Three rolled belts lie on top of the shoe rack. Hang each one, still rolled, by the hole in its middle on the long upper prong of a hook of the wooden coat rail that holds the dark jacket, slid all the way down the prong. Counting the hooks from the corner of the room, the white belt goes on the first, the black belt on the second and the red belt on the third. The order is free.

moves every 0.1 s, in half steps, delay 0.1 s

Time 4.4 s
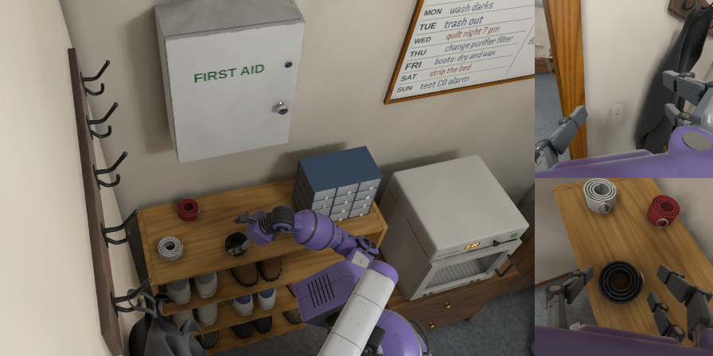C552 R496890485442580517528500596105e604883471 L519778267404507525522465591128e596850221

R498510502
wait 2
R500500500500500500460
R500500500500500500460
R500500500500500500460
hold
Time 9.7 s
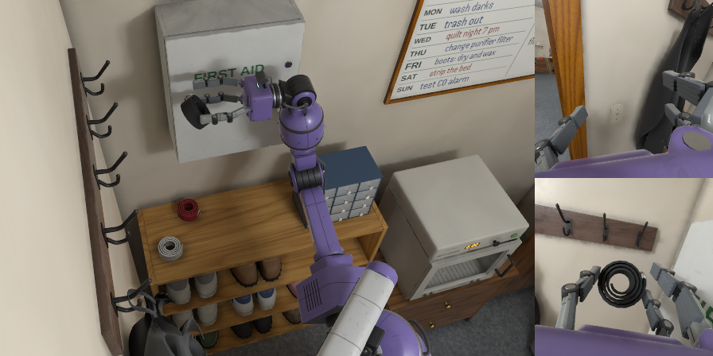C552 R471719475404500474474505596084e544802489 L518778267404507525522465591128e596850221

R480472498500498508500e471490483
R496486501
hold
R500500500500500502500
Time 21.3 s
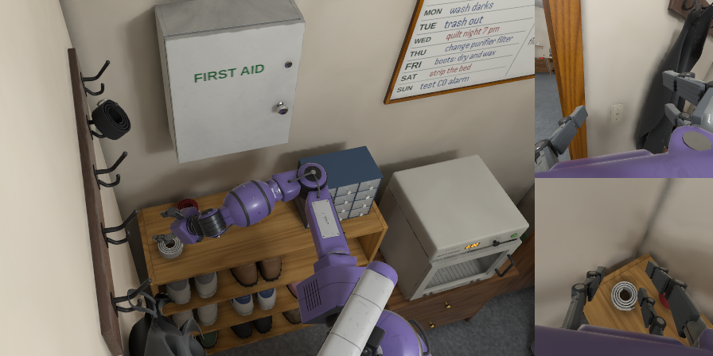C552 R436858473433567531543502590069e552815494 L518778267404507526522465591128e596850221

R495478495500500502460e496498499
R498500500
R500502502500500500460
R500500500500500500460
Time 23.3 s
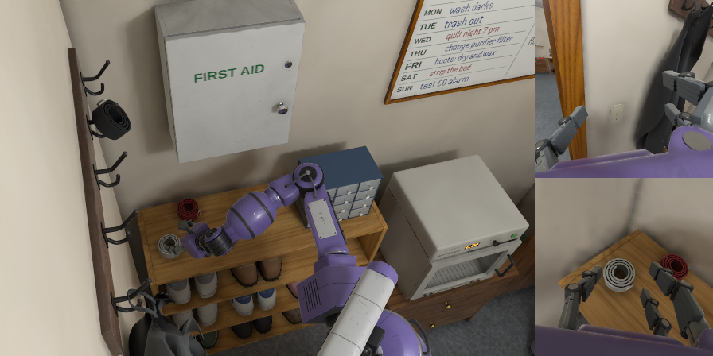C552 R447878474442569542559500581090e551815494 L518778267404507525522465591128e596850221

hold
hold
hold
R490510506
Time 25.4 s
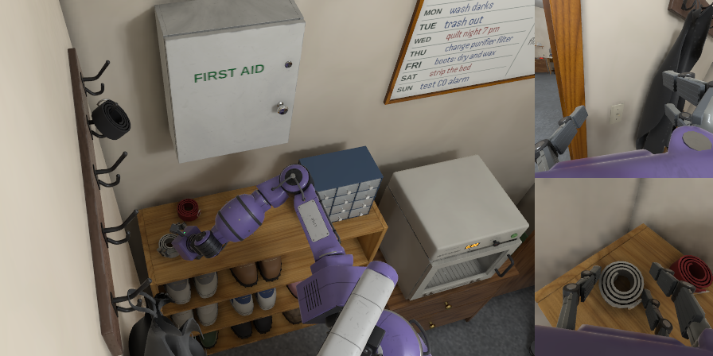C552 R438891480442569543559500581082e541813491 L519778267404507525522465591128e596850221

R500500500500500500490
R500500500500500500490
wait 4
R500476500e508496502
R498448498
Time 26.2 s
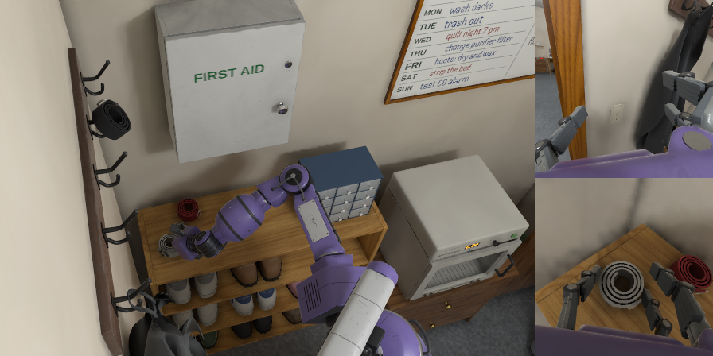C552 R438891480442569542559500581082e541813491 L518778267404507525522465591128e596850221

R495420493500500502500
R492400488
R488392481501500504500
R483392476501500506500e500494500
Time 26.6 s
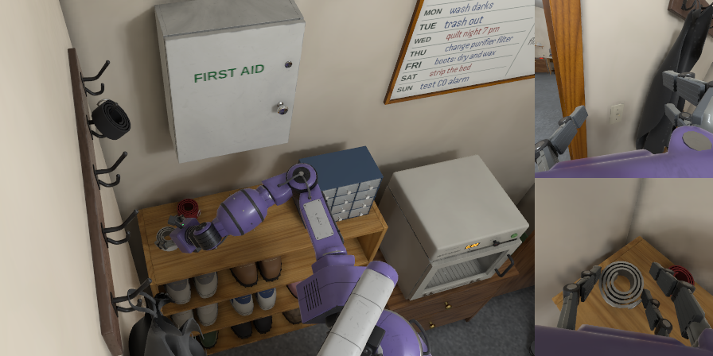C552 R438876478441569542559501581082e546814492 L519778267404507525522465591128e596850221

R483392476501498506500e493490496
R485392476501498506500e489492495
R485392476500500508500
R484392478502500509500
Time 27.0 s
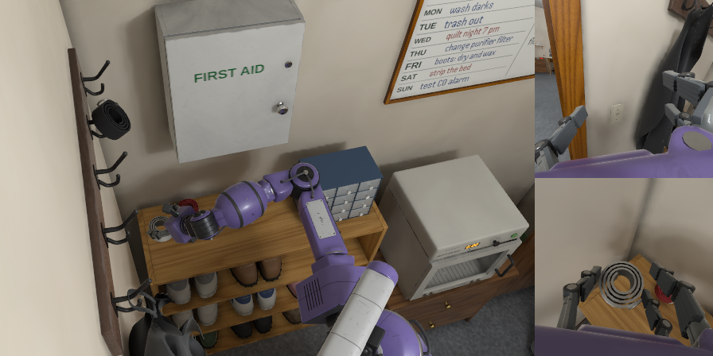C552 R434852473438567541557503582082e545813492 L518778267404507525522465591128e596850221

R484390478502498509500
R486392480500498508500
R488390481502498511500
R489390483502498511500
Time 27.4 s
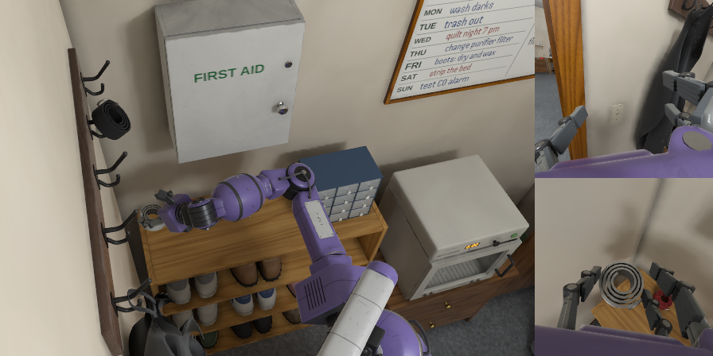C552 R431828468434563541556506582082e539811490 L518778267404507525522465591128e596850221

R491390484502498511500
R493390486501498513500
R494390489501498513500
R494390489501498513500
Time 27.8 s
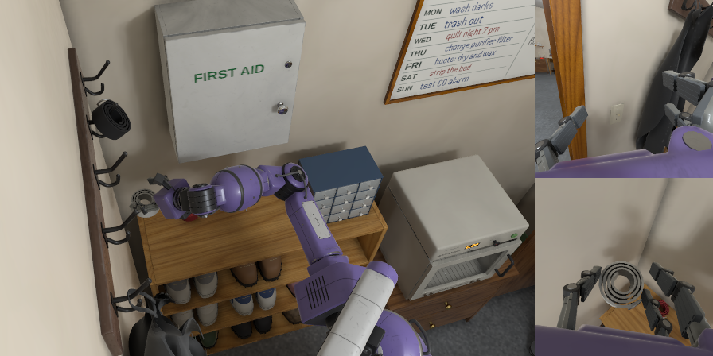C552 R429804465428557540554510583082e533807486 L518778267404507525522465591128e596850221

R496388491501498515500
R497388493501498515500
R501388496500496516500
R502388498502496517500
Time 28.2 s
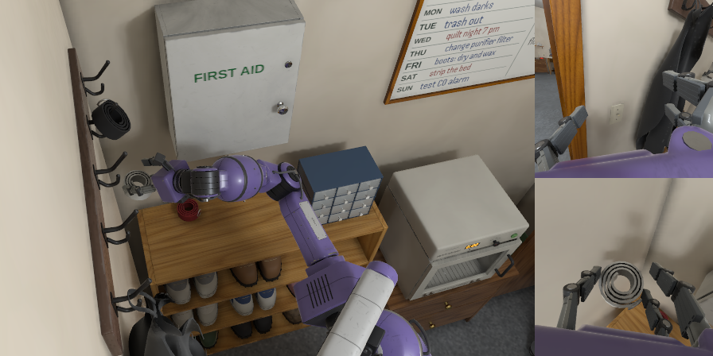C552 R428779463422550538551515585082e527801481 L518778267404507525522465591128e596850221

R505390503502498519500
R507388504502498519500
R510388508502496521500
R512390511502496521500e488478479
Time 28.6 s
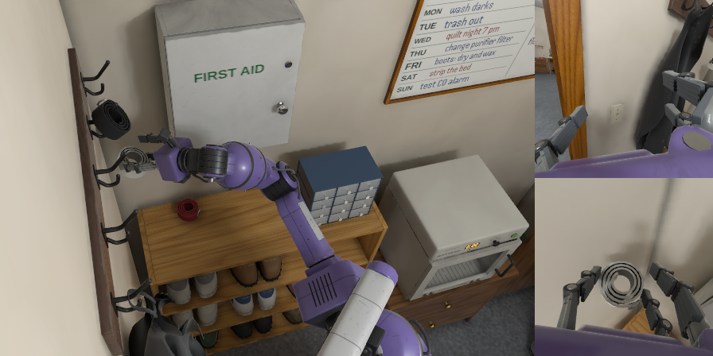C552 R429755463416540536547520586082e524794476 L518778267404507525522465591128e596850221

R515392518501496523500
R516394520503496523500
R522390521503494525500
R524392522503496525500
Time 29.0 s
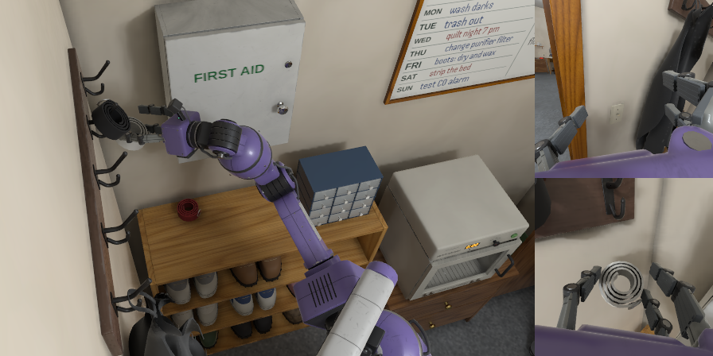C552 R433731467409526533540526588082e522788472 L518778267404507525522465591128e596850221

R523392524500496527500
R521392523500496527500e495470474
R521392523503496525500
R516396522503496525500
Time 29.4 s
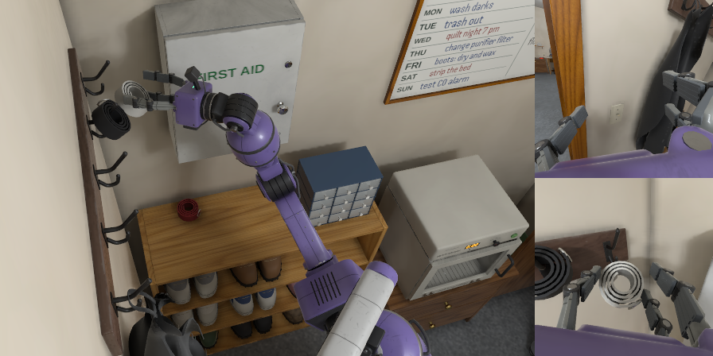C552 R438707472405509529530533589082e522781466 L519778267404507525522465591128e596850221

R504400519501496525500
R486412515502496521500
R470444508501500515500
R463478500500502508500
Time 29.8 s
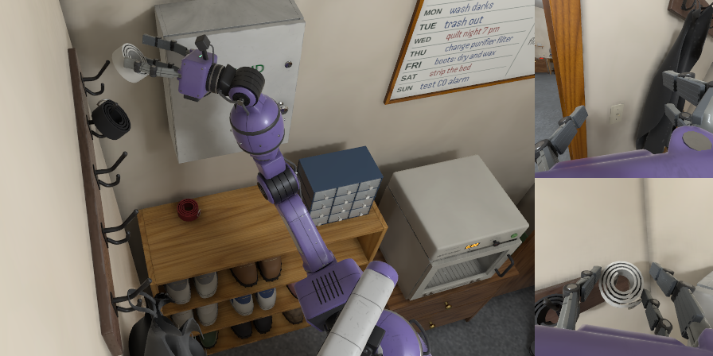C552 R438686477403493525521536591082e523770456 L519778267404507525522466591128e596850221

R474496498
R489500502
hold
hold
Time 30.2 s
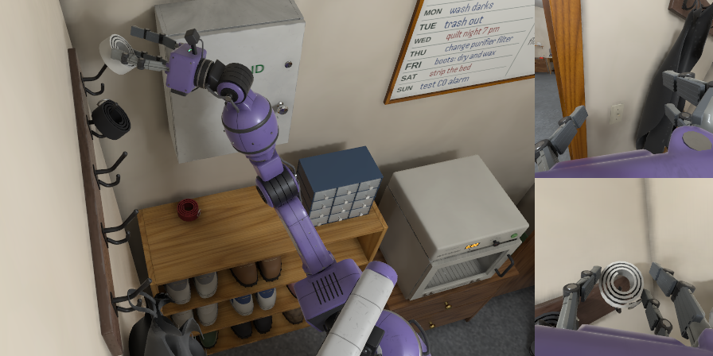C552 R433683477404490526521536591082e522768452 L518778267404507525522465591128e596850221

hold
hold
R486510497
R474520496
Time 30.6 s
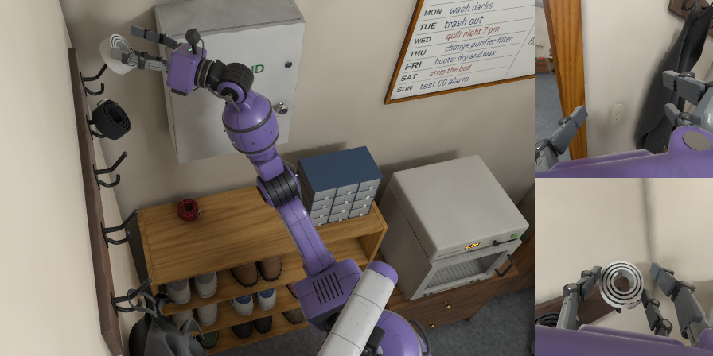C552 R433683477404490526521536591082e522768452 L518778267404507525522465591128e596850221

R468526497
R470528495e482526515
R477528495502498500500
R481528494
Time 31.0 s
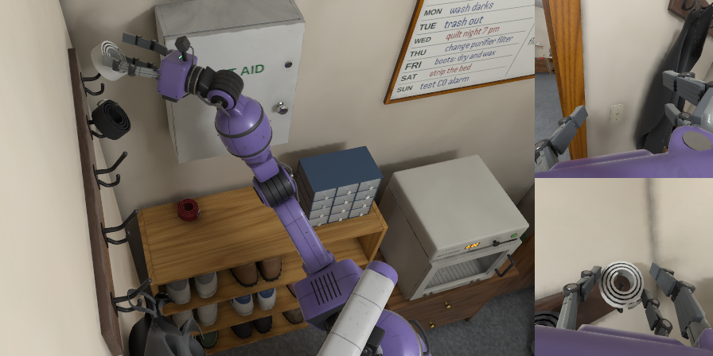C552 R427688476404490526521536591082e519772455 L518778267404507525522465591128e596850221

R483528494
R483528492
R485526495
R487520495
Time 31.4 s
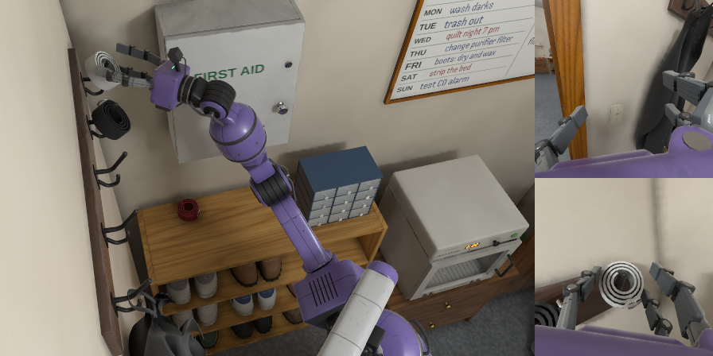C552 R423695475404490526520536591082e518777460 L519778267404507526522465591128e596850221

R493512496
R498504498
hold
hold
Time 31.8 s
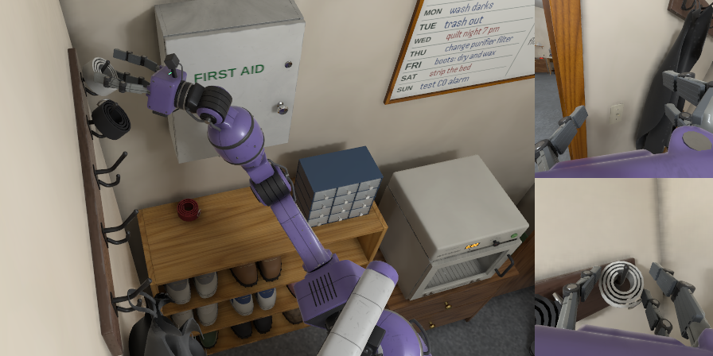C552 R421697474404489525520536591082e518780462 L519778267404507525522465591128e596850221

R498502500498500500523
hold
hold
hold
hold
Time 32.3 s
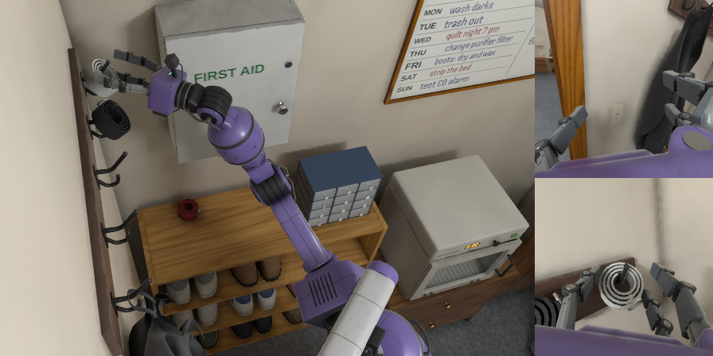C552 R421698474404490525520536591088e518779461 L519778267404507525522465591128e596850221

hold
hold
hold
hold
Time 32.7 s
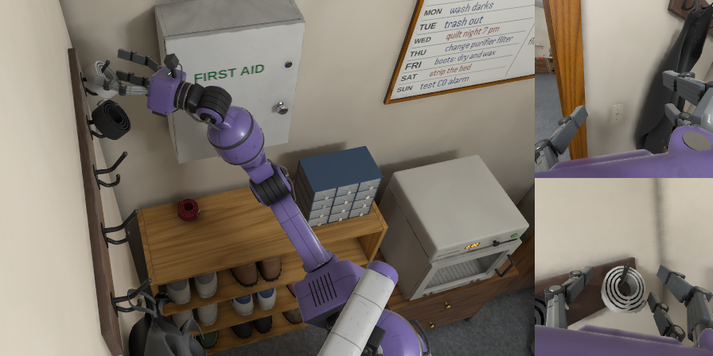C552 R421698474404490525520536591105e518779461 L519778267404507525522465591128e596850221

R523500497
R548500494
R571504493
R580512489500502498500
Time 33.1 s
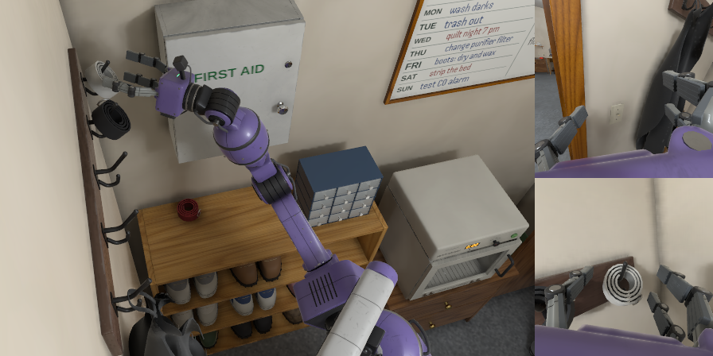C552 R428698473404490526520536591105e519781464 L518778267404507526522465591128e596850221

R570540489497504493500
R556568488496506489500
R535590491495508485500
R520602492494510482500
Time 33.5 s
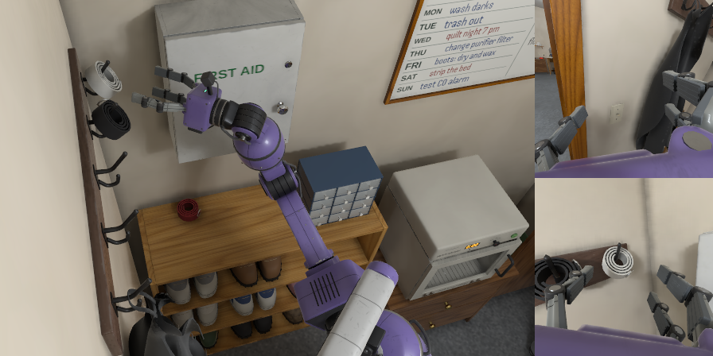C552 R443708470405494529525537589105e524789473 L519778267404507526522465591128e596850221

R511608494494510480500
R511608494494510480500
R511608496494510480500
R511608498494510480500
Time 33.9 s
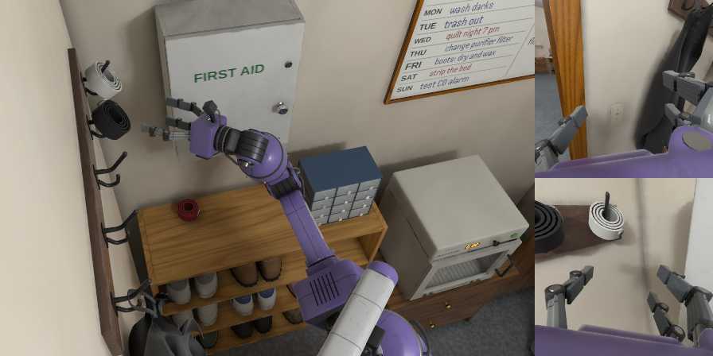C552 R446732469407508537537537585105e528798481 L518778267404507526522465591128e596850221

R510608500492510480500e526528522
R510608502492510480500
R512608503494510480500
R511604505494510482500
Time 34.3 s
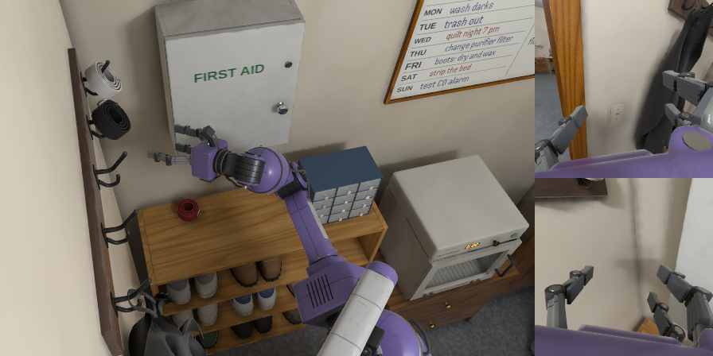C552 R448755469413522544549535580105e533805486 L519778267404507526522465591128e596850221

R511606507494510480500
R510608508492510480500
R510608512492512482500
R509606514494512482500e528522514
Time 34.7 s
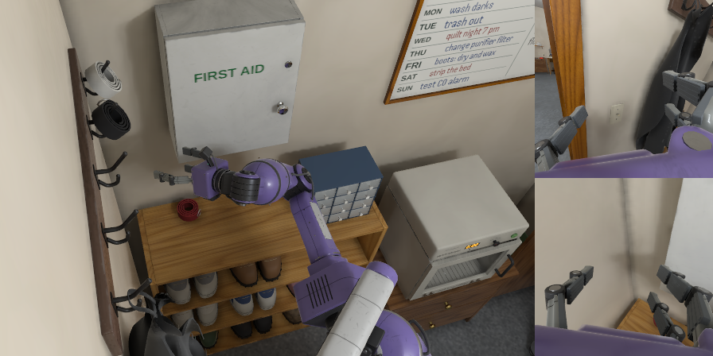C552 R451779471420535549559531574105e539812490 L519778267404507526522465591128e596850221

R509604516494510480500e528518512
R508604518494510480500e526520512
R508604520494510482500e525520510
R507604522494510482500e528518510
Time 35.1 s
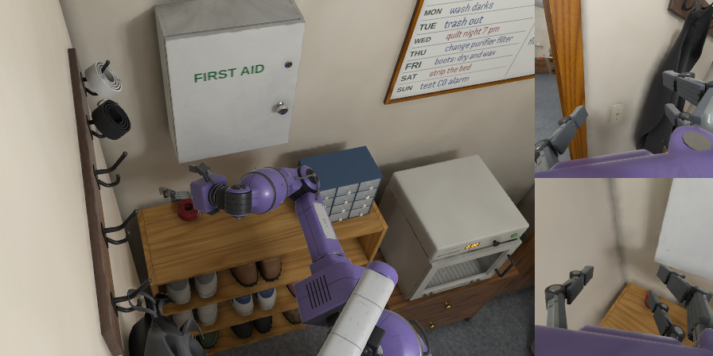C552 R453802474430546554569526568105e545817493 L519778267404507526522465591128e596850221

R507604526494510482500e525516508
R506602530494510482500e523514507
R505600534494510482500e523514507
R504600536493510484500e521510505
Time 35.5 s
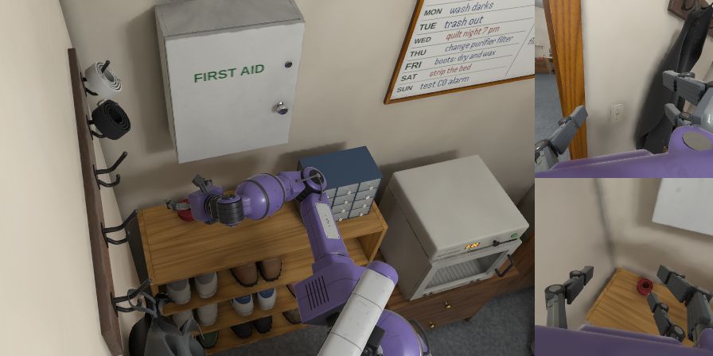C552 R454825480441557557577519561105e550821495 L519778267404507526522465591128e596850221

R503598540493510484500
R503596544493510484500
R502594548493510484500
R501592549493508484500
